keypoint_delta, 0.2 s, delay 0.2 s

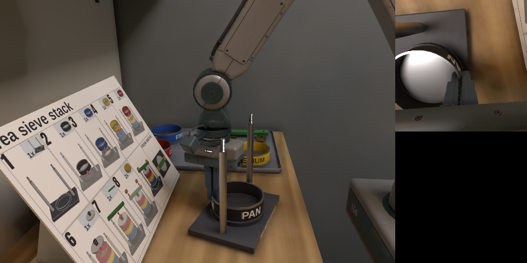R 25 353 589, 0 100 0, -89 0 45, 3. Base. Camera 397, -1 34 94, 100 3 0

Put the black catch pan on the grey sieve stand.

R500501500522500489477500511 B500500500
